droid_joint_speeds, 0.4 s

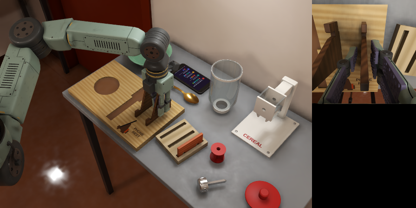R joints -35 106 85 104 73 90 -60, 682 -159 63, 0 -1 -100, -17 -99 1, 24. Torso joints 573. Base. Camera 132 -588 853, 52 42 -74, 58 -81 -5

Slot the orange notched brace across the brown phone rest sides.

[0.01, 0.19, -0.22, -0.18, -0.23, 0.21, 0.08, 0.80, 0.000, 0.000, 0.000, 0.000]
